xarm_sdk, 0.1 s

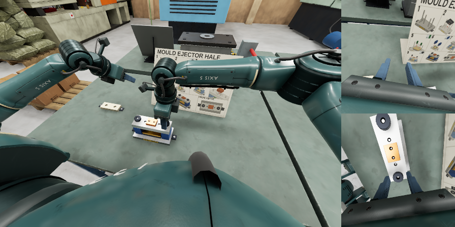R 373 97 976, -1 2 -100, 100 -1 -1, 44. L 511 305 1059, 68 -19 -71, -27 -96 0, 42. Base. Head 13 48. Camera 106 17 1337, 65 15 -75, 22 -98 0
right.set_servo_cartesian([373.4, 97.0, 975.5, -179.5, -1.3, 89.1])
right.set_gripper_position(342)
left.set_servo_cartesian([511.0, 304.7, 1058.5, 179.9, -44.5, -15.4])
left.set_gripper_position(328)
base.move(0.0, 0.0, 0.0)
head.move(12.7, 48.5)

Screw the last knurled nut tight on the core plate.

right.set_servo_cartesian([373.3, 97.3, 975.5, -179.9, 0.2, 89.2])
left.set_servo_cartesian([511.0, 304.6, 1058.6, 179.8, -44.6, -15.4])
base.move(0.0, 0.1, 0.0)
